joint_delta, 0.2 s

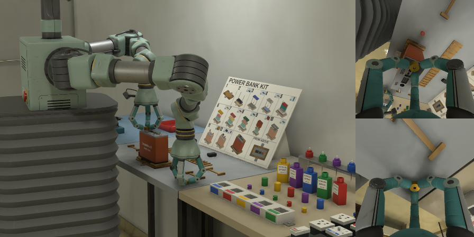R joints 96 46 -127 122 -126 71 -53, 391 -233 1, 0 0 -100, 39 -92 0, 14, tips 0 -16 132, 14 7 131, -13 7 131. L joints 96 28 -102 129 -120 96 140, 360 88 116, 0 0 -100, 37 93 0, 26, tips 0 21 132, 18 -11 133, -18 -10 132. Torso joints 350. Base. Camera -219 -1910 577, 32 92 -20, 94 -33 -1

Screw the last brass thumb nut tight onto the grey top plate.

R500500500500500500500486t500506497i491493493m509496494 L462505545499467557770491t500495501i496503500m504502501 B500500500
